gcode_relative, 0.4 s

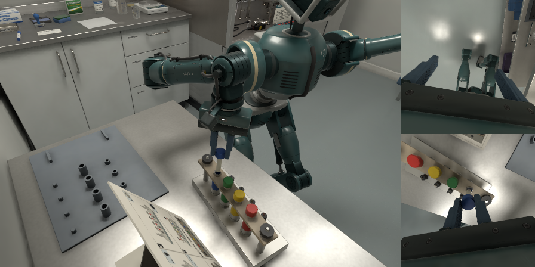R 383 -446 189, 6 -5 -100, -60 -80 0, 24. L 377 177 289, 0 0 -100, 0 -100 0, 110. Base. Camera 775 -654 606, -72 28 -63, 35 94 3

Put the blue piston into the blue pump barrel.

T1 G91 G1 X-0.8 Y0.6 Z-20.3 A0.0 B0.0 C0.0 S0.4
